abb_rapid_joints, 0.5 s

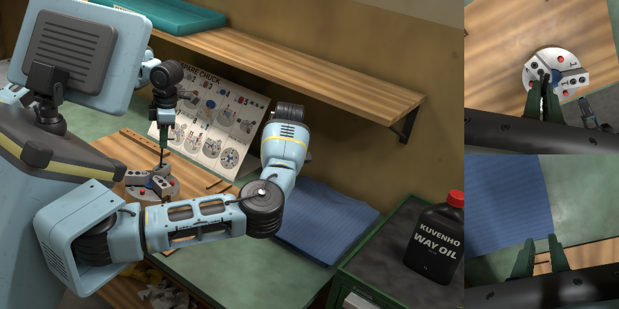R joints 131 42 -83 73 -87 106 -58, 600 -322 162, 0 -1 -100, -100 0 0, 22. L joints 146 12 -94 87 115 -92 37, 480 2 191, 0 0 -100, -61 -79 0, 6. Torso joints 353. Base. Camera -377 -901 893, 69 52 -50, 65 -75 11
T_ROB_R: MoveAbsJ [131.1,42.1,-82.8,73.5,-86.7,105.9,-58.0], vmax, fine, tool0;
T_ROB_R: g_MoveTo 21.9;
T_ROB_L: MoveAbsJ [146.1,11.8,-94.2,87.1,114.8,-92.5,37.2], vmax, fine, tool0;
T_ROB_L: g_MoveTo 5.6;
Set_torso [353.2];
Set_base [0.0,0.0,0.0];

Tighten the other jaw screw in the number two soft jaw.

T_ROB_R: MoveAbsJ [131.1,42.1,-82.9,73.5,-86.7,105.9,-58.0], vmax, fine, tool0;
T_ROB_L: MoveAbsJ [153.8,11.4,-104.5,88.0,122.8,-85.0,101.6], vmax, fine, tool0;
T_ROB_L: g_MoveTo 0.0;
Set_base [-0.1,0.1,0.0];
